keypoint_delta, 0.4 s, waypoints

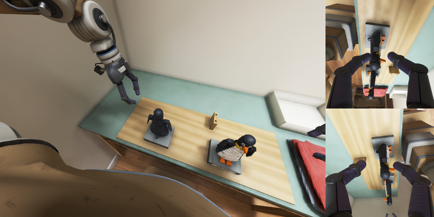R 417 288 103, -23 96 14, -51 0 -86, 52, tips 0 -35 146, 0 34 146. L -108 304 297, 26 97 -5, 18 0 98, 30, tips 0 23 146, 0 -23 146. Base. Head 20 52. Camera 1365, 0 79 61, 100 0 0

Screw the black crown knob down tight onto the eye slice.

R519496494504501502499501494t500500500i500501500 L500500500501500505499500496t500500500i500500500 E499500
